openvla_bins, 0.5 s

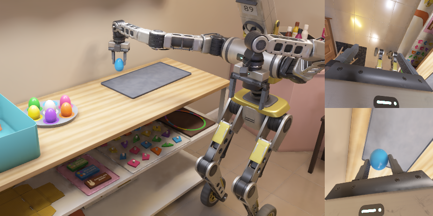R -244 -259 2088, -5 88 47, 99 12 -12, 52. L 291 -28 1280, -5 88 46, -72 -35 60, 110. Base. Camera 882, 5 -88 -46

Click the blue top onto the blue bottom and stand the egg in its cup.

127 124 123 128 128 128 103 128 128 128 128 128 128 255 129 128 128
